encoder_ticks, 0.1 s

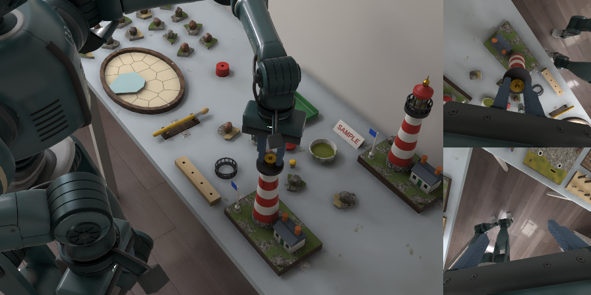R joints -7 123 19 118 -56 83 -146, 347 -332 1176, 0 0 -100, 0 -100 0, 110. L joints 93 30 -94 93 -87 87 -29, 481 107 1030, -1 0 -100, -100 4 1, 24. Torso joints 463. Base. Camera 583 -626 1850, -18 66 -73, 97 26 -1
1972,3449,2260,3395,1408,2993,384,110,3109,2385,974,3105,1058,3043,1718,24,463,0,0,2048

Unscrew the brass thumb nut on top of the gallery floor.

1973,3449,2261,3396,1409,2993,385,110,3110,2389,973,3112,1054,3040,2045,14,463,0,0,2048
